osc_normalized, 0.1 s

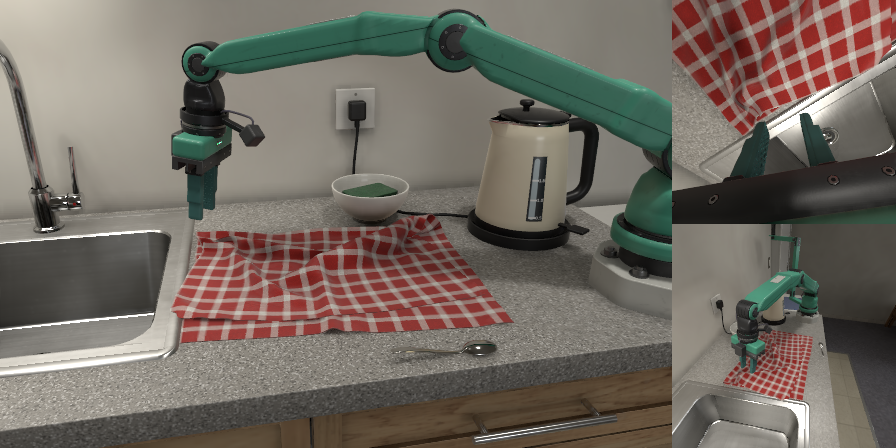R 610 308 102, 11 6 -99, -39 92 1, 36. Camera -6 842 400, 52 -76 -38, -83 -56 -1

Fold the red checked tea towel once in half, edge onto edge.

[-0.103, 0.112, -0.019, 0.004, 0.032, -0.120, 0.35]
